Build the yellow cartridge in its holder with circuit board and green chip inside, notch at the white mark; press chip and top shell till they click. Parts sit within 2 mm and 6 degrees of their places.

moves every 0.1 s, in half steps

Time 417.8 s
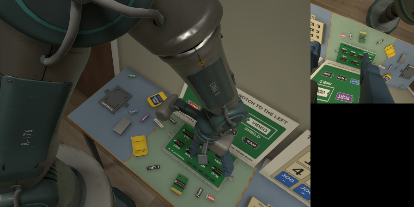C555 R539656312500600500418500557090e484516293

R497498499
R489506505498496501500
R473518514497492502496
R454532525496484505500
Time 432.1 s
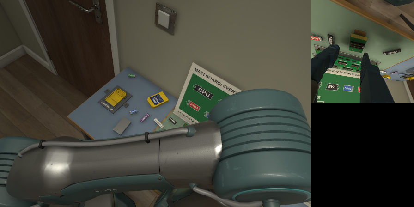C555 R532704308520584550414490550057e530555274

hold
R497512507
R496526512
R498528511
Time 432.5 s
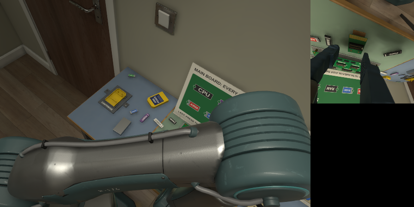C555 R532706309519584550414490550057e532559276

R498520504
R497514499
R497508499
R497504499
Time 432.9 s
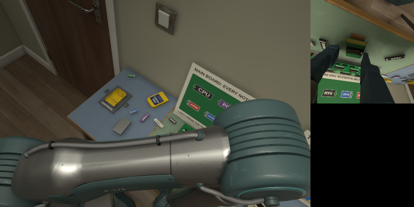C555 R532711310520584550414490550057e534563276

hold
hold
R497498499500500500475
hold
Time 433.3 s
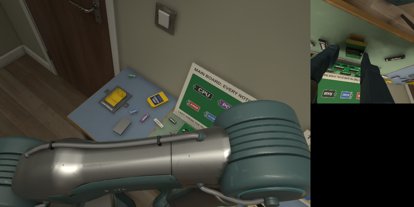C555 R532712310519584550414490550055e535563276

hold
hold
hold
hold
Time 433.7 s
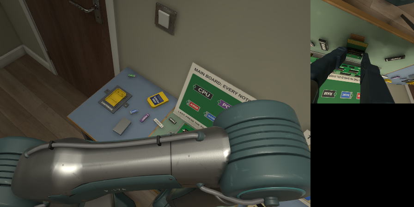C555 R532712310520584550414491550039e535563276

R497484499500500500490
R497468502
R488454514499502503500
R476448529496502505500
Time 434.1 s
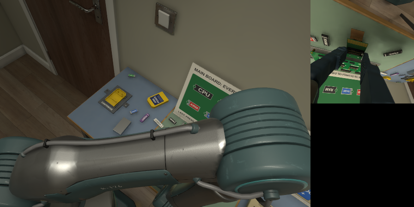C555 R532707310519584550414490550039e531557278

R460462555493500507500
R443484576491498508500
R437496585490496507500
R439498584491494504500
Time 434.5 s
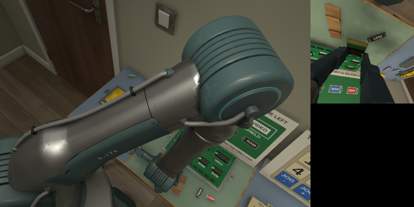C555 R521701326514589544414489551039e524550300

R438500582491494501500
R438500582492494498500
R438498582493494497500
R438498582493494497500
